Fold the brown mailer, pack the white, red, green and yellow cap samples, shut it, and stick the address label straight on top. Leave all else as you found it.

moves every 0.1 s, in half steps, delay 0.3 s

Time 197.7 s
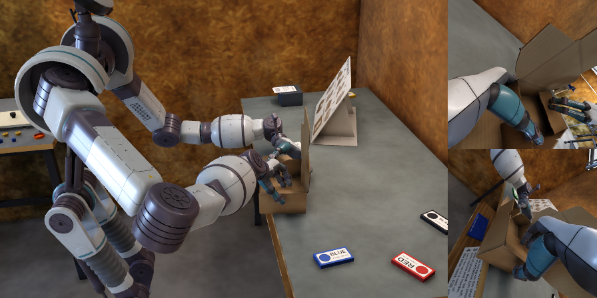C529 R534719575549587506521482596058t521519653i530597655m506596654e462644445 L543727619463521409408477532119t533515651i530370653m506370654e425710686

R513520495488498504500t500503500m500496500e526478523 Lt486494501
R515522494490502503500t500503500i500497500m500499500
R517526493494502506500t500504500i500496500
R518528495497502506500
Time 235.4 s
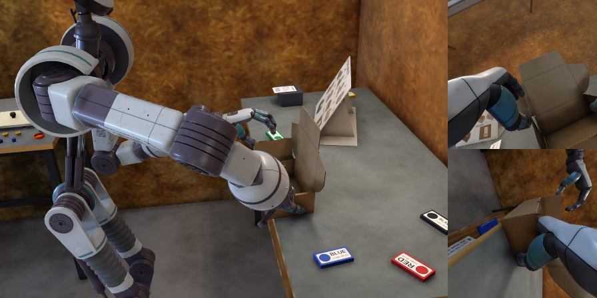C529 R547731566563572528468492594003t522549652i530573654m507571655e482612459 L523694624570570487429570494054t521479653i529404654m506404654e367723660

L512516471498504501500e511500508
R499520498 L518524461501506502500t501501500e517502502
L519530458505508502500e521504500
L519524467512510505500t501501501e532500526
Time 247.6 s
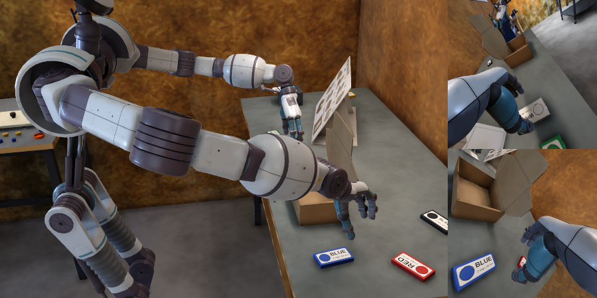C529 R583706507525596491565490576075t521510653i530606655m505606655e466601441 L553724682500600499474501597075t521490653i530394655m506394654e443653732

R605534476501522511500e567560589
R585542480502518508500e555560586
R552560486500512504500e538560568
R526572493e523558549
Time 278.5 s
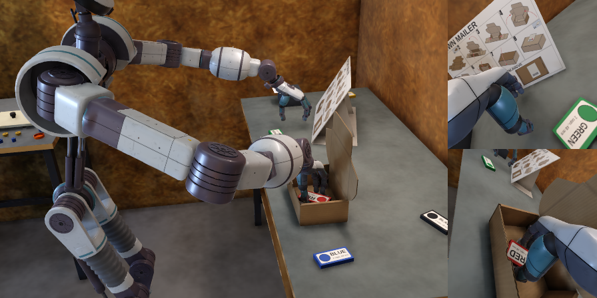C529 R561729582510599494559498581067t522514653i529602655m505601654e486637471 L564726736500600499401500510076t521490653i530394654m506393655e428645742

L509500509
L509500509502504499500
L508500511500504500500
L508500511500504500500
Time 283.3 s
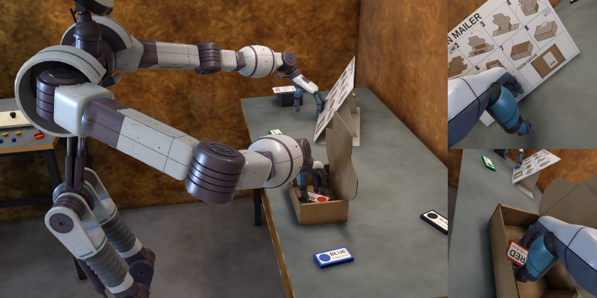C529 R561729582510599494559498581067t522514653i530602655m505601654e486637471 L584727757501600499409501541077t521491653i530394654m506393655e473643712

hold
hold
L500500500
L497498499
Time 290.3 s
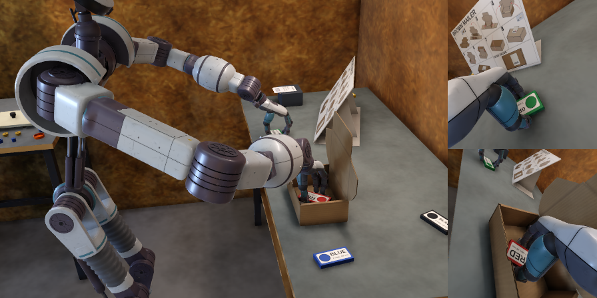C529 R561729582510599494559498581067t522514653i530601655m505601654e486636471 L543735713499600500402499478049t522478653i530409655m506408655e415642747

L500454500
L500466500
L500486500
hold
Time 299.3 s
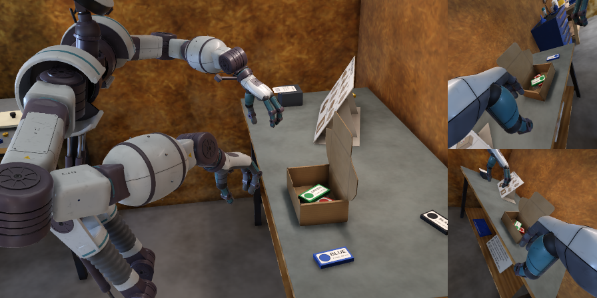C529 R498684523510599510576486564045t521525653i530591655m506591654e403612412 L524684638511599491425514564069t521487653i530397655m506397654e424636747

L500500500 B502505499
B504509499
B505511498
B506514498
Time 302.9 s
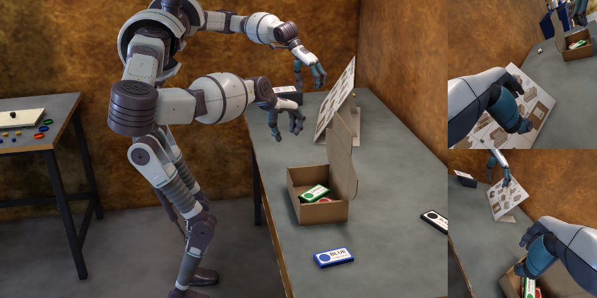C529 R543684614511599508582486555045t521525653i530591655m506591654e436612514 L580684726510599490432514572069t521487653i530397655m506397654e492636844

B511525496
B510523497
B509521497
B508518497
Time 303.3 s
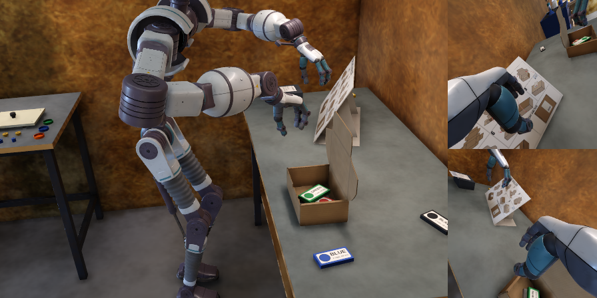C529 R548684624511599508583486554045t521525653i530591655m506591654e441612525 L587684735510599490433514573069t521487653i530397655m506397654e501636855

B507515497
B505512498
B504509499
B503507499
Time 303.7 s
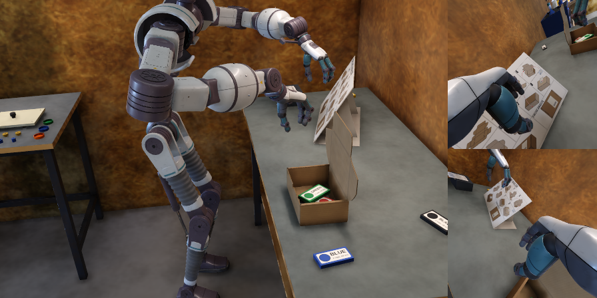C529 R552683631512599508583486553045t521525653i530591655m506591654e444612533 L592684742510599489434514573069t521487653i530397655m506397654e507636862

hold
hold
hold
hold
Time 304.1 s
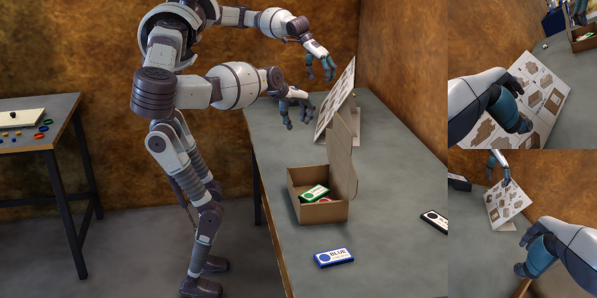C529 R554684634512599508584486553045t521525653i530591655m506591654e445612537 L595684745510599489434514574069t521487653i530397655m506397654e510636866

L506486511499510498500t500503500i500497500m500498500
L516470526498522496500m500497500
L531454549500530496500t500503500i500497500
L543452568502532499500
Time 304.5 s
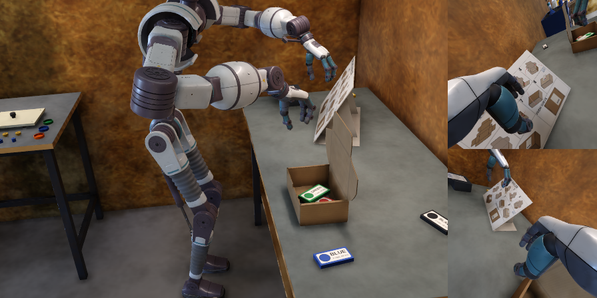C529 R554684634512599508584486553045t521525653i530591655m506591654e445612537 L595684745510599490434514574069t521487653i530397655m506397654e510636866

L554454585504528503500
L560462593505522504500
L564468600507516505500
L565472601510512506500
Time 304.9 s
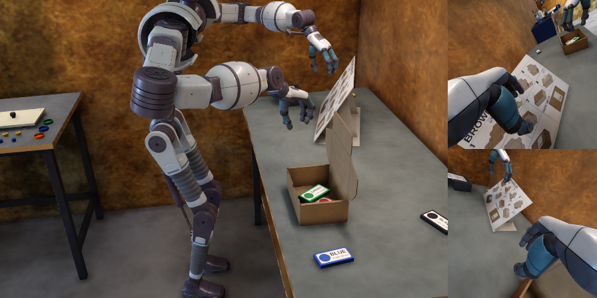C529 R554683634512599508584486553045t521525653i530591655m506591654e445612537 L600676753510599488449516584075t521490653i530394655m506394654e509631868

L565474601511512508500
L564476600511510508500
L565480601511510508500e539496479
L565482601511510508500e544494477
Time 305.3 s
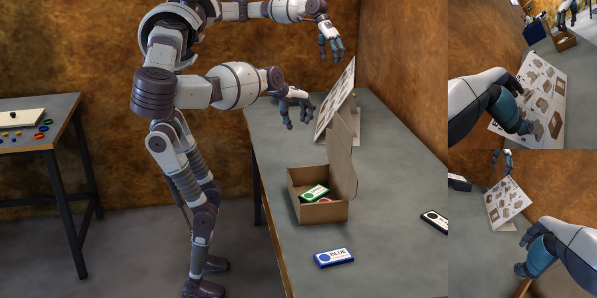C529 R554684634512599508584486553045t521525653i530591655m506591654e445612537 L612669772506599491460511591076t521490653i530394655m506394654e511629868

L565492601511510508500
L563512598511510508500
L558538592509510504500
L550564582508510503500
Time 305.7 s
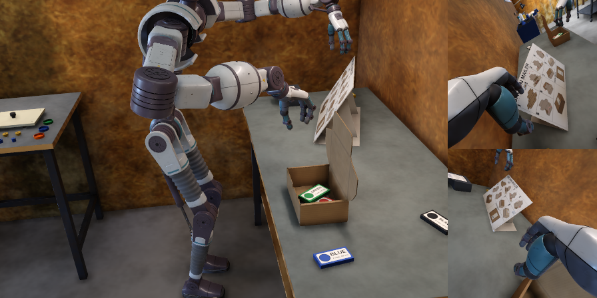C529 R554683634512599508584486553045t521525653i530591655m506591654e445612537 L625665792501600496467504594076t521490653i530394655m506394654e518629864

L536594560505508502500
L525610539504506500500e515530481
L513620520504504498500e504534486
L507620512501504497500e498538488
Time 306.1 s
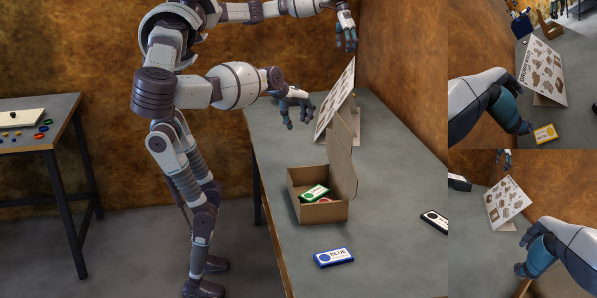C529 R554684634512599508584486553045t521525653i530591655m506591654e445612537 L636671810497600500474499596076t521490653i530394655m506394654e527632858

L502620508498502496500e497542486
L502620508498502496500e499542485
L502606504
L501592502501502497500
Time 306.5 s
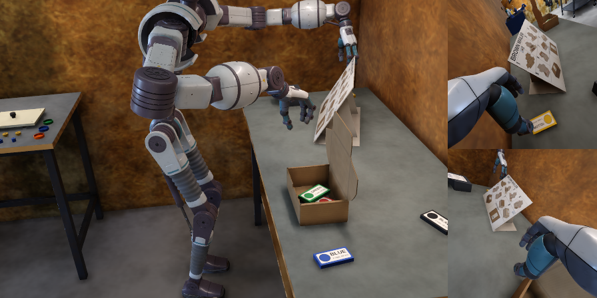C529 R554683634512599508584486553045t521525653i530591655m506591654e445612537 L640693816498600501477498597076t521490653i530394655m506394654e529639854

L501576502
L498572501
L500566500
L500554500
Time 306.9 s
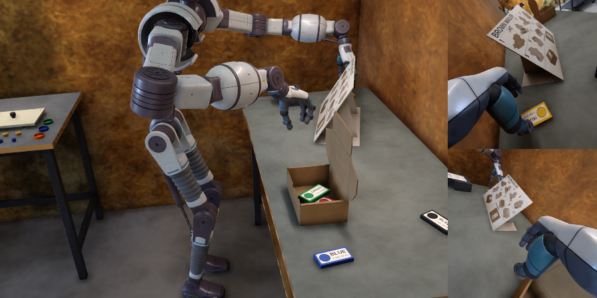C529 R554684634512599508584486553045t521525653i530591655m506591654e445612537 L640715817499600500478500598076t521490653i530394655m506394654e530647850

L500530500
hold
L500500500
hold
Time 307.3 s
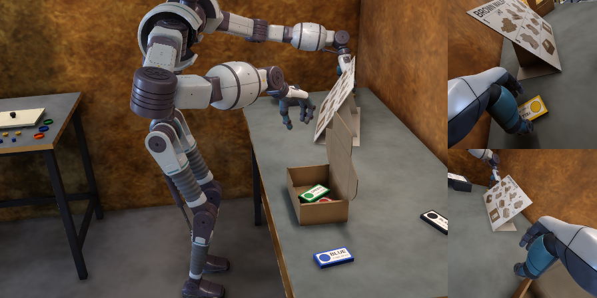C529 R554684634512599508584486553045t521525653i530591655m506591654e445612537 L640728817500600500479500598076t521490653i530394655m506394654e530652847

hold
L500502500
L500506500
L500508500
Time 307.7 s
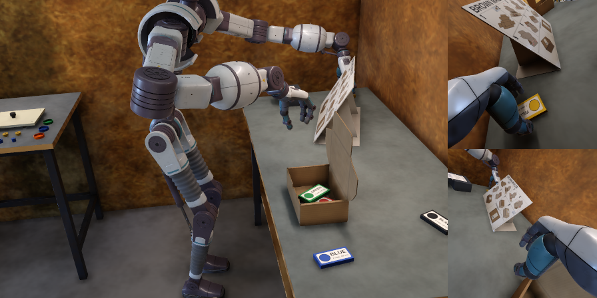C529 R554684634512599508584486553045t521525653i530591655m506591654e445612537 L640729817500600500479500598076t521490653i530394655m506394654e530653846

L500508500
L501508502
L501508502
L501510502
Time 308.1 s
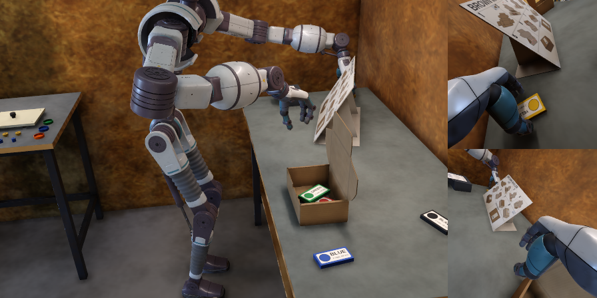C529 R554684634512599508584486553045t521525653i530591655m506591654e445612537 L640730817500600500479500598076t521490653i530394655m506394654e530653846

L500510500
L500510500
L500510500
L500510500
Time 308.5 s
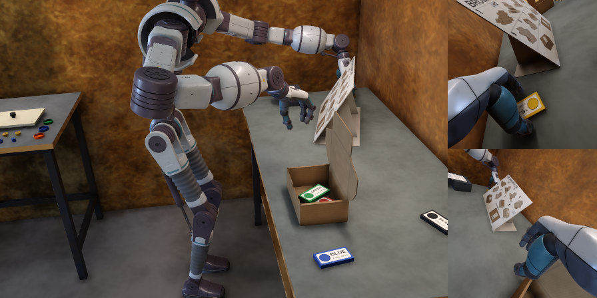C529 R554684634512599508584486553045t521525653i530591655m506591654e445612537 L640732817500600500479500598076t521490653i530394655m506394654e531654846

L500512500
L500512500
L500512500
L500512500e504498498
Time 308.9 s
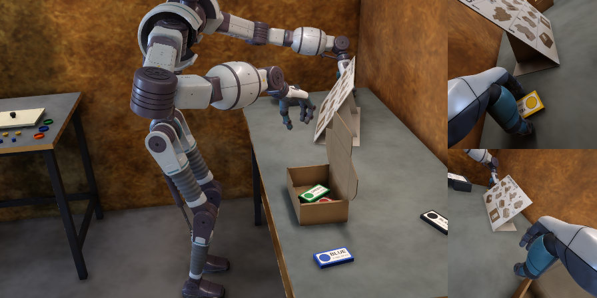C529 R554684634512599508584486553045t521525653i530591655m506591654e445612537 L640734817500600500479500598076t521490653i530394655m506394654e531655845

L500500500
hold
hold
hold
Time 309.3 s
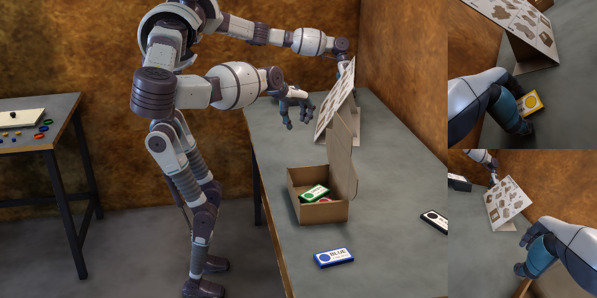C529 R554683634512599508584486553045t521525653i530591655m506591654e445612537 L640735817500600500479500598076t521490653i530394655m506394654e531655844

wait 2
L500498500500500500500
Lt500497500i500501500m500502500
Lt500494500i500505500m500505500
hold
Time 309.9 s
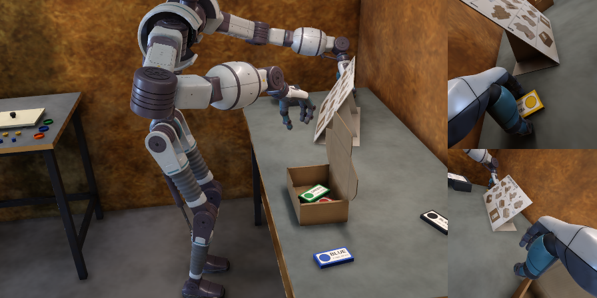C529 R554684634512599508584486553045t521525653i530591655m506591654e445612537 L640735817500600500479500598076t521490653i530394655m506394654e531655845

Lt500495500i500505500m500505500
Lt500496500i500505500m500505500
Lt500496500i500505500m500505500
Lt500496500i500505500m500505500
Lt500496500i500505500m500505500
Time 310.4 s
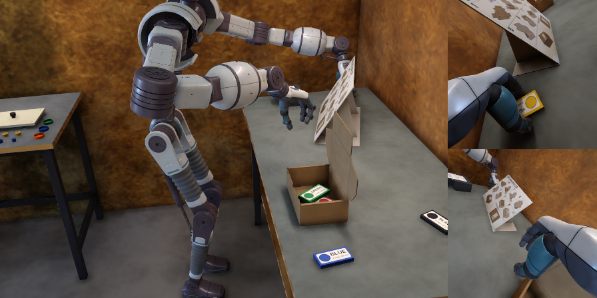C529 R554683634512599508584486553045t521525653i530591655m506591654e445612537 L640735817500600500479500598065t521485653i530399655m506399654e531655845

Lt500496500i500505500m500505500
Lt500496500i500505500m500505500
Lt500501500i500506500m500499500
Lt500497500i500502500m500500499
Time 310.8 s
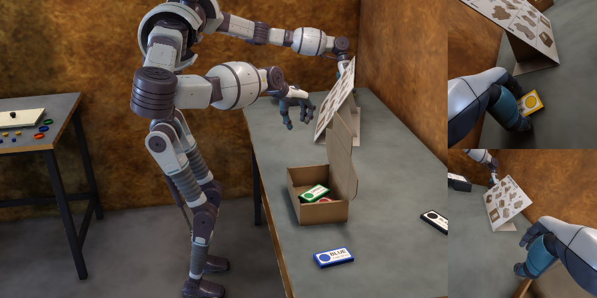C529 R554684634512599508584486553045t521525653i530591655m506591654e445612537 L640735817500600500479500598055t521480653i530405655m506405654e531655845

Lt500491499i500504499m500502499
Lt501485498i500507498m500504499
Lt501485498i500508498m500504500
L500496500i500510499m500506500
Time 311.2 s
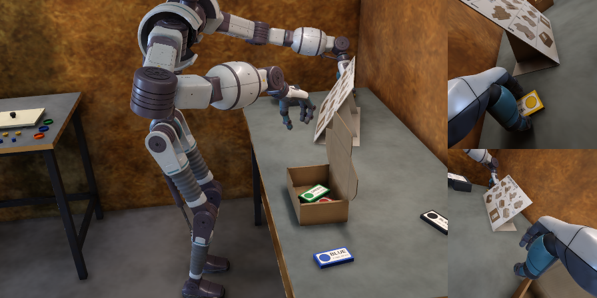C529 R554684634512599508584486553045t521525653i530591655m506591654e445612537 L640735817500600500479500598052t521480653i530409655m506407654e531655845

L500490500t501486498
L501482502m500505499
L500472500
L500460500
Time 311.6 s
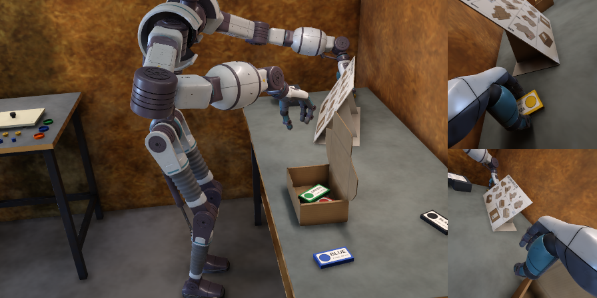C529 R554684634512599508584486553045t521525653i530591655m506591654e445612537 L640735817500600500479500598049t521477653i530409654m506408654e531655845

L499454498
L500466500
hold
hold
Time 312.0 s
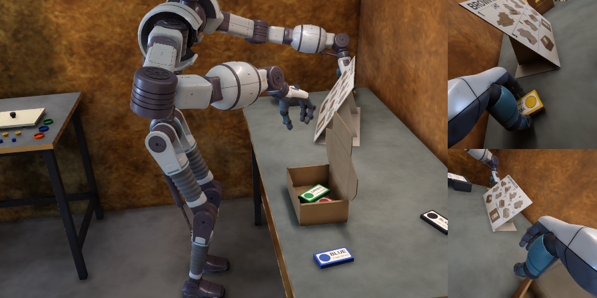C529 R554684634512599508584486553045t521525653i530591655m506591654e445612537 L640729817500600500479500598049t521478653i530409655m506408654e530653847

hold
hold
L498468496499498498500
L495436491499494498500
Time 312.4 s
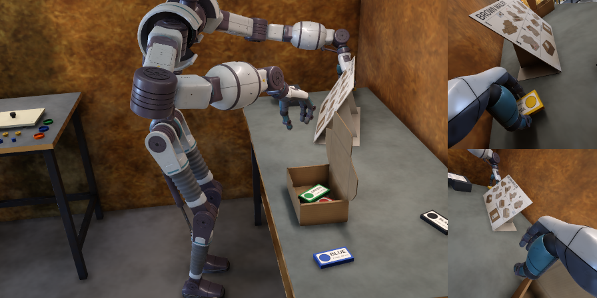C529 R554684634512599508584486553045t521525653i530591655m506591654e445612537 L640725817500600500479500598049t521478653i530409655m506408654e530651848

L493400488498492496500
L490390485496490497500
L492380484496488497500
L492382484497488499500
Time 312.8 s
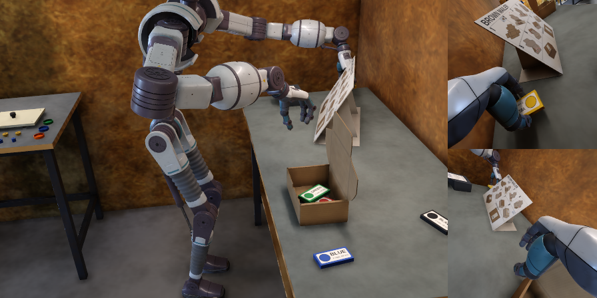C529 R555684634512599508584486553045t521525653i530591655m506591654e445612537 L640719816501600500477500597049t521478653i530409655m506408654e528649850

L491382478496490497500e481456528
L487386471496490497500e480456526
L479388461495488498500e477460526
L471396450495488498500e476466524
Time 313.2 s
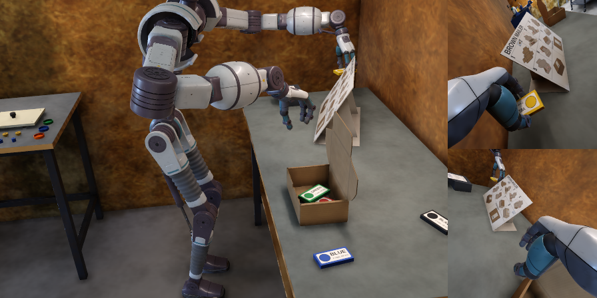C529 R554684634512599508584486553045t521525653i530591655m506591654e445612537 L638696813503600499470502595049t521478653i530409655m506408654e523641857

L464406435492488497500
L461414426492488497500
L453428416490488498500
L450442409490490498500
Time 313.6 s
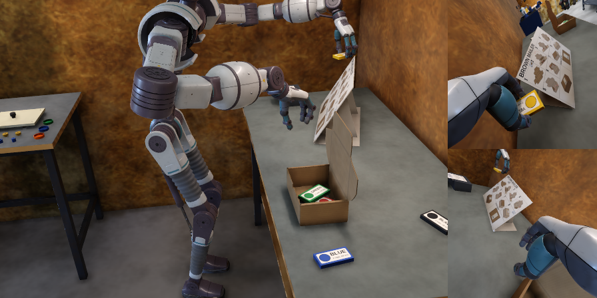C529 R554684634512599508584486553045t521525653i530591655m506591654e445612537 L635674806505600497462505592048t521478653i530409655m506408654e519633862

L445456405490490498500
L445462400490490498500e485484510
L441470398490490498500
L440474398493488499500
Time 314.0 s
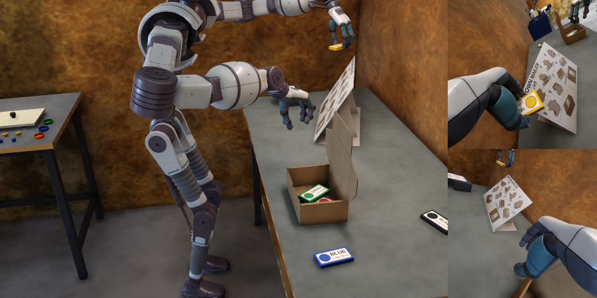C529 R554684634512599508584486553045t521525653i530591655m506591654e445612537 L625659790507600493455510589048t521478653i530409655m506408654e514629866

L435486399493486499500
L434494401494486501500
L431514408496484502500
L435530419499482503500
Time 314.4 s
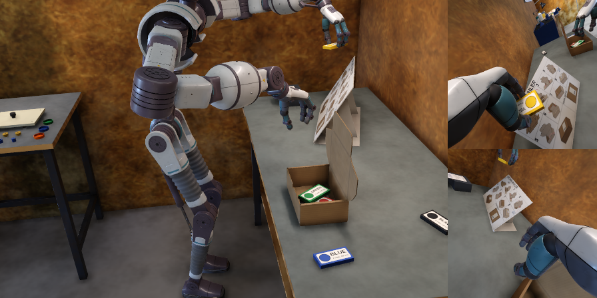C529 R554684634512599508584486553045t521525653i530591655m506591654e445612537 L614653770508599489448514584048t521478653i530409655m506408654e512627868

L445534439501484502500
L461528460501488502500
L480514479500494500500
hold
